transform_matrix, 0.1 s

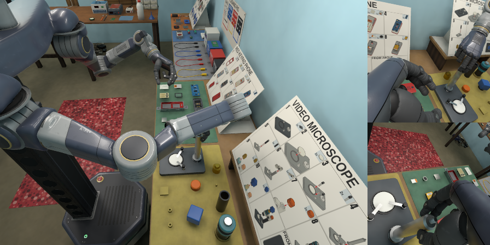R 552 -73 165, 0 0 -100, -64 77 0, 17, tips 15 28 124, 24 60 125, 6 59 124, -10 40 62, -21 39 56. L 425 172 248, -10 -81 -57, -99 12 0, 30, tips 15 -24 124, 24 -69 126, 6 -69 125, -10 -40 66, -22 -39 60. Base. Camera 461 -567 739, 5 70 -71, 100 -6 1
right matrix: -0.771 -0.637 -0.004 0.552 -0.637 0.771 0.001 -0.073 0.002 0.003 -1.000 0.165; gripper: 0.017; thumb: 0.015 0.028 0.124; index: 0.024 0.060 0.125; middle: 0.006 0.059 0.124; ring: -0.010 0.040 0.062; little: -0.021 0.039 0.056
left matrix: -0.074 -0.992 -0.098 0.425 -0.570 0.123 -0.812 0.172 0.818 -0.005 -0.575 0.248; gripper: 0.030; thumb: 0.015 -0.024 0.124; index: 0.024 -0.069 0.126; middle: 0.006 -0.069 0.125; ring: -0.010 -0.040 0.066; little: -0.022 -0.039 0.060
base: 0.000 0.000 0.000

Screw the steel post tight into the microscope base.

right matrix: -0.930 -0.368 0.004 0.552 -0.368 0.930 0.002 -0.073 -0.004 0.000 -1.000 0.164; gripper: 0.002; thumb: 0.017 0.047 0.117; index: 0.022 0.048 0.121; middle: 0.005 0.050 0.120; ring: -0.010 0.040 0.059; little: -0.020 0.039 0.055
left matrix: -0.075 -0.992 -0.098 0.425 -0.570 0.123 -0.812 0.172 0.818 -0.005 -0.575 0.248; index: 0.024 -0.070 0.126; ring: -0.010 -0.041 0.066; little: -0.021 -0.039 0.060
